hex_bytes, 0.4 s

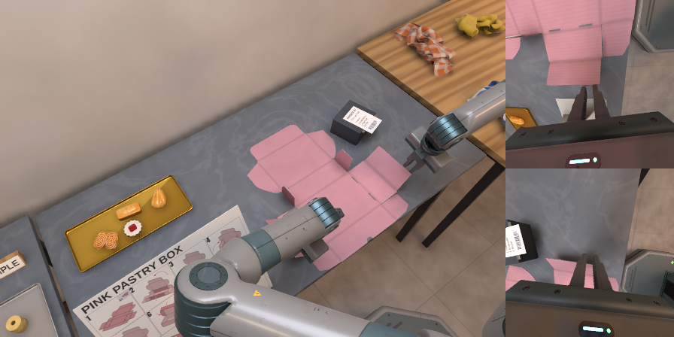R 486 983 661, 3 97 24, 52 19 -83, 15. L 71 982 376, -24 97 5, 59 19 -78, 15. Base. Camera 1057, -2 83 56, 100 2 0

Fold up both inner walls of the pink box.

6367EB7646A27547A1E119CB7F075B6A4878861E1A800800800
